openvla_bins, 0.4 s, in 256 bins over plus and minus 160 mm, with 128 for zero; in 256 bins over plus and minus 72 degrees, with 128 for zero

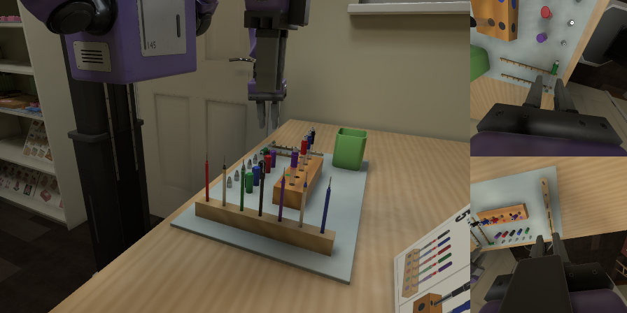R 51 -111 445, -2 93 37, -42 33 -85, 20. L 95 -93 840, 9 88 46, -93 -8 35, 26. Base. Camera 333, 2 -93 -37

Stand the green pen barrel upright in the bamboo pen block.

128 128 128 128 128 128 55 123 150 144 142 135 132 70 128 128 128
